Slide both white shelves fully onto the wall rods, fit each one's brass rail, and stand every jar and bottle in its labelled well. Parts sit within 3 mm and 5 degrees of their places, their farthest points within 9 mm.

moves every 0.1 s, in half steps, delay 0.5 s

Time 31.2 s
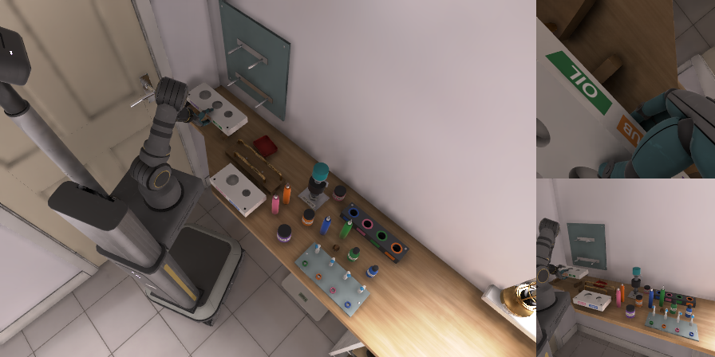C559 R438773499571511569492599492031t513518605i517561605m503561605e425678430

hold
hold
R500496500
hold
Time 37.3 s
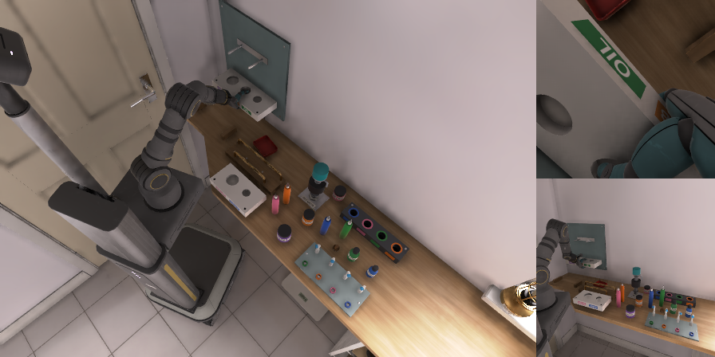C559 R474761513571507570495600495038t513517604i518568605m504565605e434680426

R483458480
R495470494
R502484499
hold
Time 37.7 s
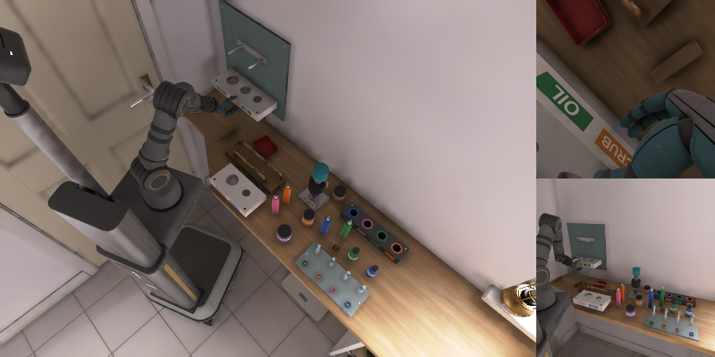C559 R461761501571507570495600496053t513508605i518575606m503573606e428673420

R501498502
hold
hold
B494499496
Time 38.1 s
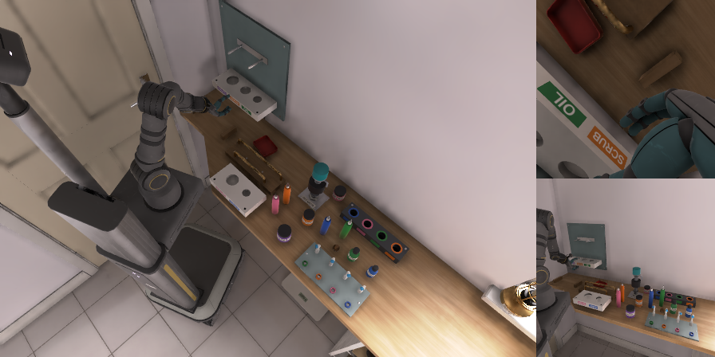C559 R457754497571507570495600495057t513505604i518574606m503574605e420668414

B484498488
B472496479
B461495471
B450494464
B442493457
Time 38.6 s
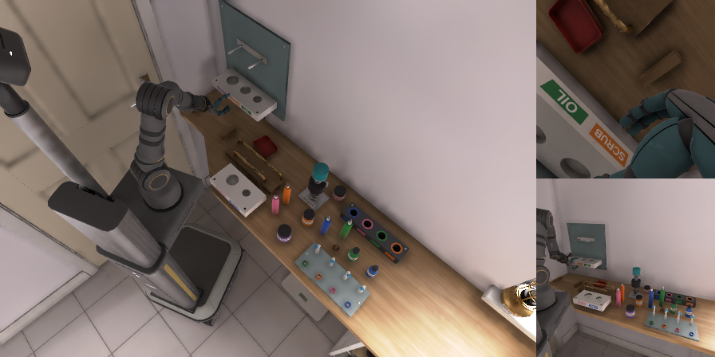C559 R457754497571507570495600495057t513505604i518574606m503574605e420667414

B435493453
B431492449
B428493447
B428492447
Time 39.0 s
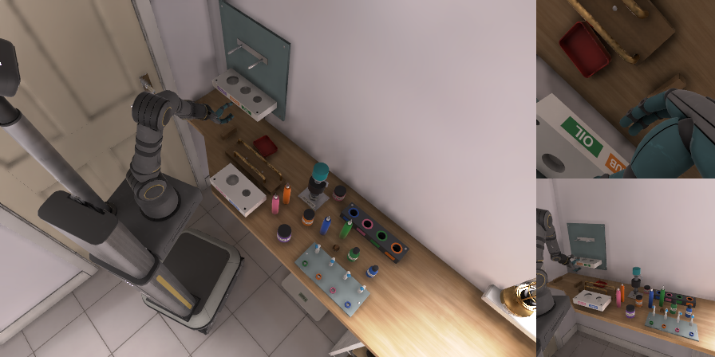C559 R461754482575507565495600496057t513505604i518574606m503574605e419667403

B430493449
B434493452
B440494456
B448494462
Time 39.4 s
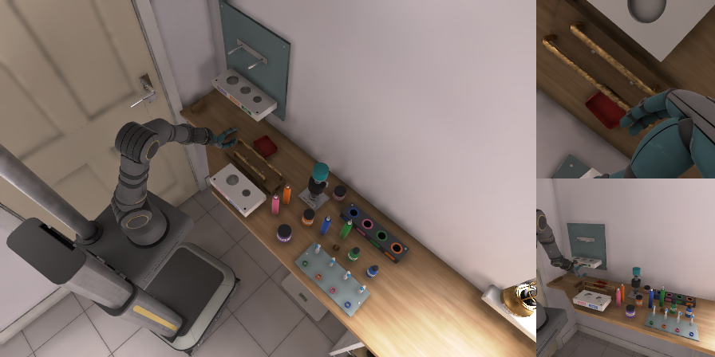C559 R466754447583507555494600496057t513505604i518574606m503574605e415667376

B458495469
B470496477
B481497485
hold
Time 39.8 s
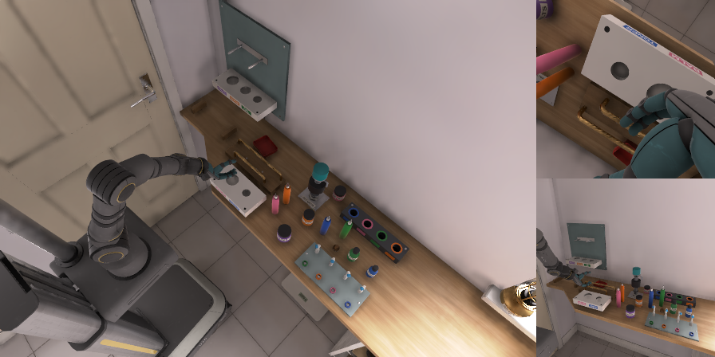C559 R467753410590507543494600497057t513505604i518574606m503574605e406667347

hold
hold
hold
hold
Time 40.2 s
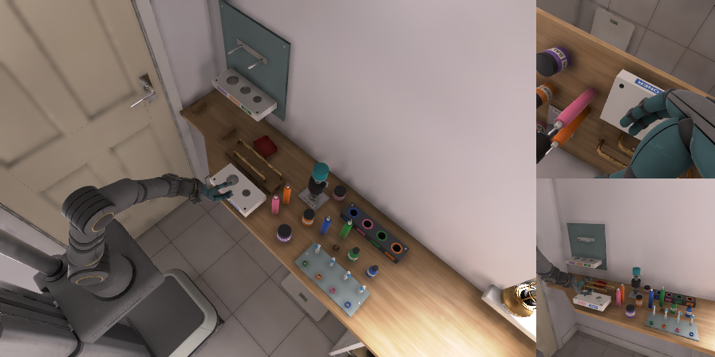C559 R465753389593507536494600498057t513505604i518574606m503574605e399667329

hold
hold
R495522504500494503500
R489546505498488504500
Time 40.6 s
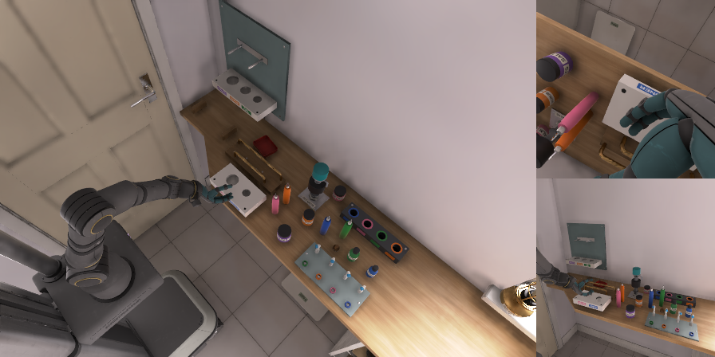C559 R465754389593507535494600498057t513505604i518574606m503574605e398667327

R480578510496478508500
R473598510494472509500
R469610508493466510500
R466614508493464510500
R468614506493464510500
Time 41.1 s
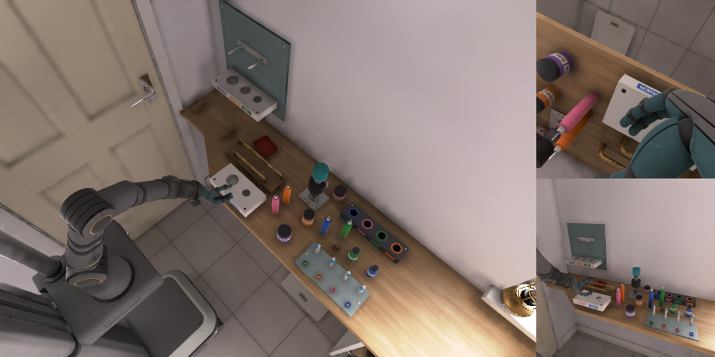C559 R465754389593507535494600498057t513505604i518574606m503574605e398668327

R470610510493466510500
R477592509494470509500
R486568508498478507500
R491538504498486504500
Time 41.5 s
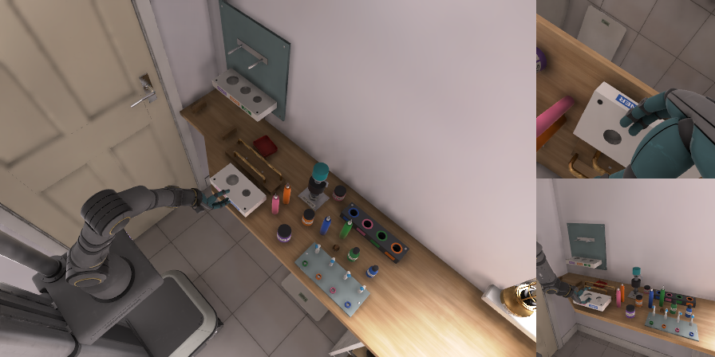C559 R461769391587512548490599494057t513505604i518574606m503574605e408673329

hold
hold
hold
hold
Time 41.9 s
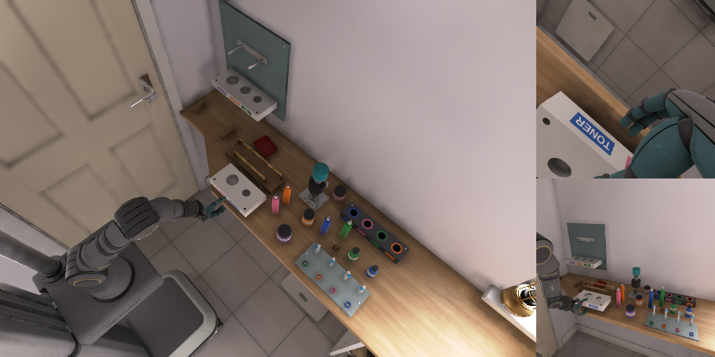C559 R455788393575519564486598487057t513505604i518574606m503574605e421685331

R513500518
R525500534501498502500
R536500546
R539500543
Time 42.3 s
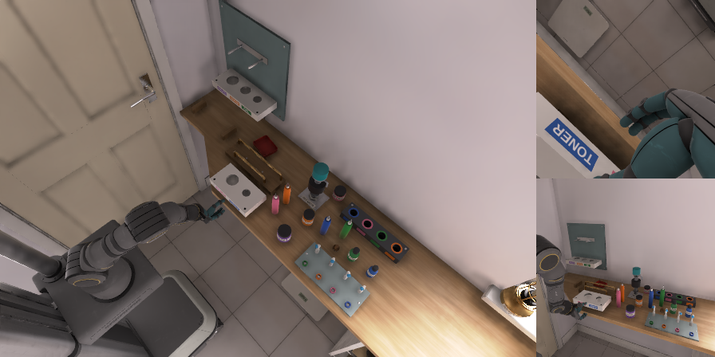C559 R454793393570521568485598485057t513505604i518574606m503574605e424688331

R541498542
R541500539t500504500i500498500m500497500
R539500536t500510500i500492500m500492500
R534498532t499513500i500489500m500488500
R522498523t499512500i500489500m500488500
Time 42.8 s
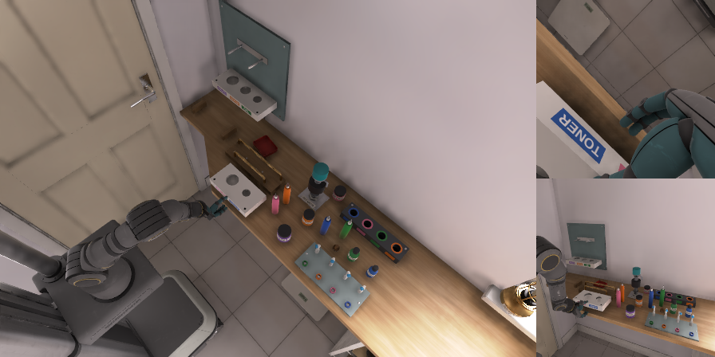C559 R457793398570521568485598485057t513505604i518574606m503574605e425690332

Rt500510500i500488500m500488500
R505500504t500503500i500492500m500499500
Rt501508498i500494498m500498498
Rt502519495i499489497m500495498
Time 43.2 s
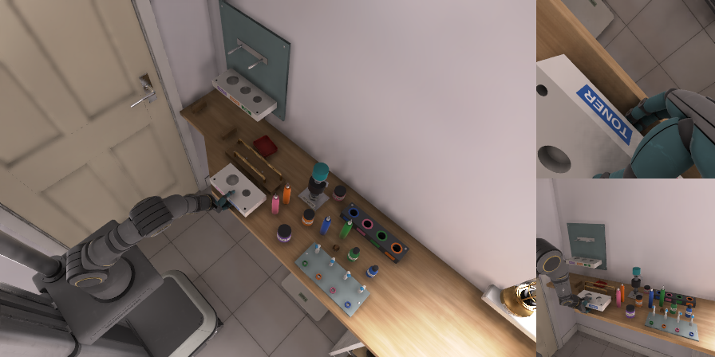C559 R464793405570521569485598485050t513508604i518571606m504571605e425692336

Rt503526492i499484495m500492497
hold
R500496500t503526492i500481495m500489497
R500480500500500497500
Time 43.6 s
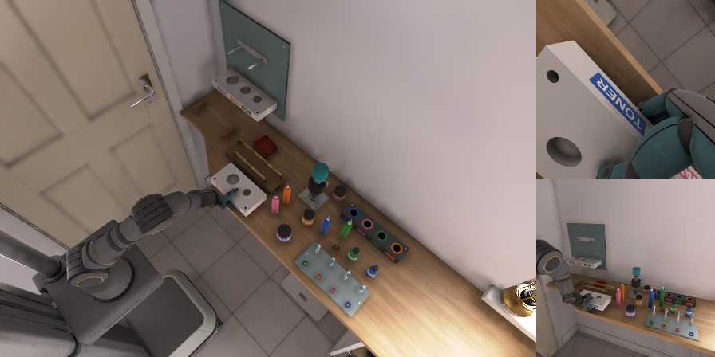C559 R466793408570521569484598485033t512516605i518561606m503562606e425693338

R497462502504500495500
R489448508504502492500
R479444518504504492500
R460440540500506493500
R444434556498508494500
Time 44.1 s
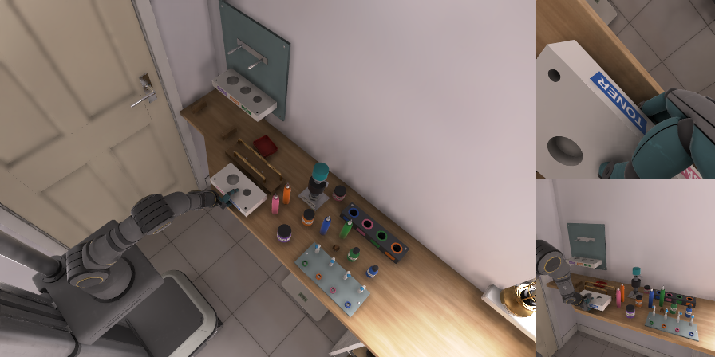C559 R467793408570521569485598486031t513518604i518561605m503562605e425693338

R444414559
R454394549500502500500
R469376532501498502500
R476370525504494502500
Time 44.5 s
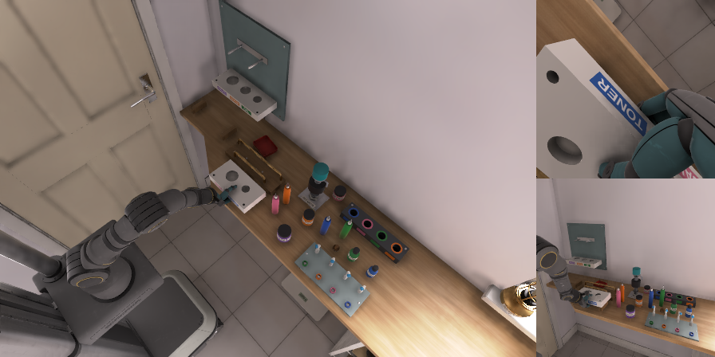C559 R465786409571517568488598487031t513518604i519561605m503562605e422688338

R478368521504494502500
R477374519504494502500
R477392517504496502500
R482420513
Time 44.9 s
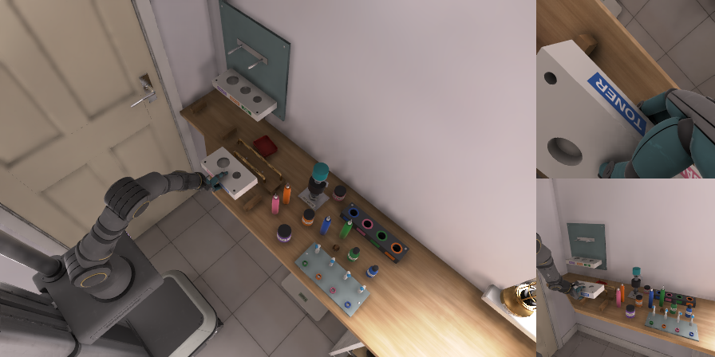C559 R457773418574517566490599486031t512518604i519561605m503562605e410680343

R490452507
hold
hold
hold
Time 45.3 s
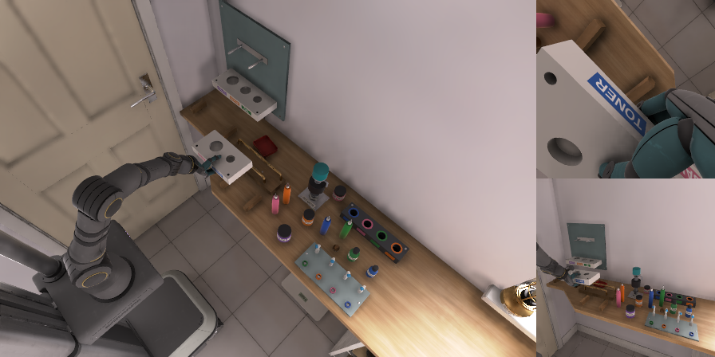C559 R452751422571517568489599487031t512518604i519561605m503562605e398670337

hold
hold
B503501500
B511505500
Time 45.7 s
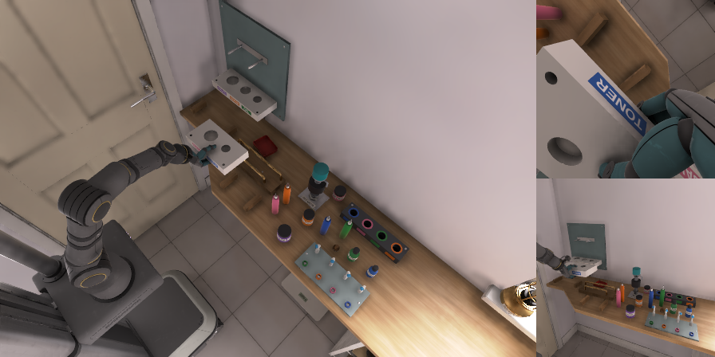C559 R450741424570516569489599488031t512518604i519561605m503562605e394668333

B524511500
B537518499
B548523499
B555526499
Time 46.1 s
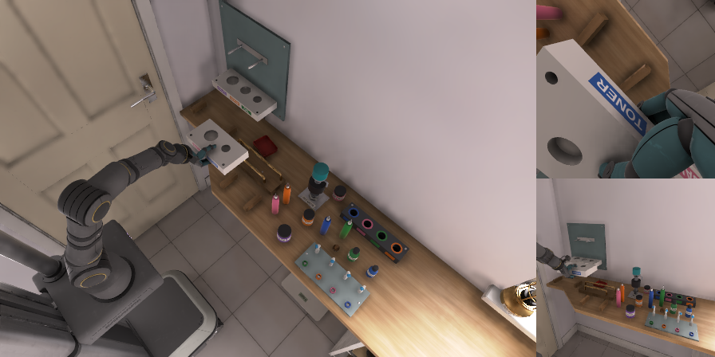C559 R450741424570516569489599488031t512518604i519561605m503562605e394668333

B560528499
B562529499
B560528499
B555526499
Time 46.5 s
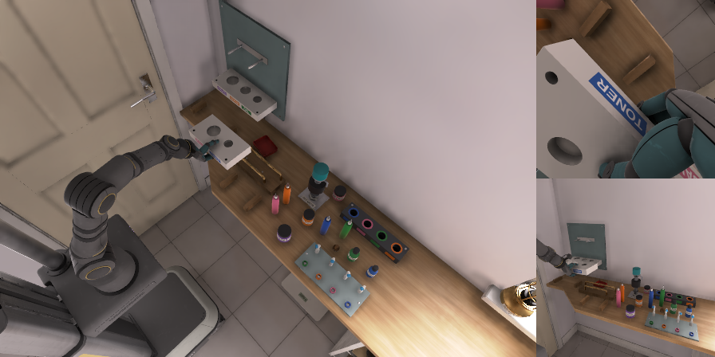C559 R453741431571516569489599488031t512518604i519561605m503562605e398668342

B546522499
R499496496 B536517499
B524511499
hold
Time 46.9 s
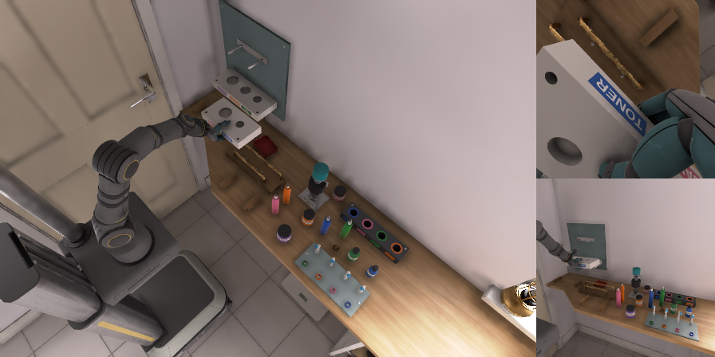C559 R462741455571516569489599488031t512518604i519561605m503562605e407668365

hold
hold
Rt504526491i498482494m501489497
hold
